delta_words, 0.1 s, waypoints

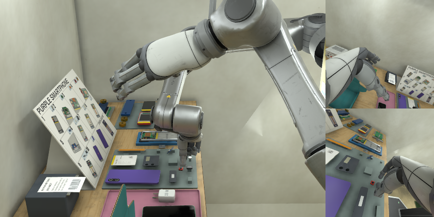R 47 616 1110, -11 99 6, 27 -3 96, 5, tips 17 35 122, 19 66 124, 7 47 80, -11 43 71. L -38 212 720, -33 62 71, 89 -5 46, 104, tips 9 10 133, 25 -112 135, 7 -113 135, -11 -113 131. Base. Camera 653, -1 36 93, 100 4 0

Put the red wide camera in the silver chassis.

R left 11 down 23 away 3 close 1t500500500i500499500m500500499r500500500 L right 0 tipaway 0 B500500501
